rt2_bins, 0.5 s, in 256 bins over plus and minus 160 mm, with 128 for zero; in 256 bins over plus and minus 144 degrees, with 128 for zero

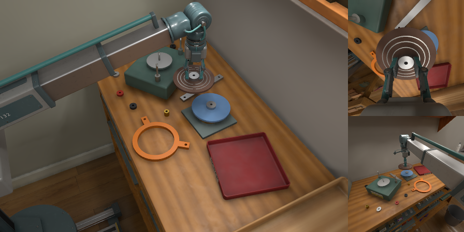R 846 -45 195, 0 0 -100, 90 -44 0, 36. Base. Camera 419 -774 916, 28 60 -75, 90 -44 -1

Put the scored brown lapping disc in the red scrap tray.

0 140 28 99 128 128 128 184 128 128 128
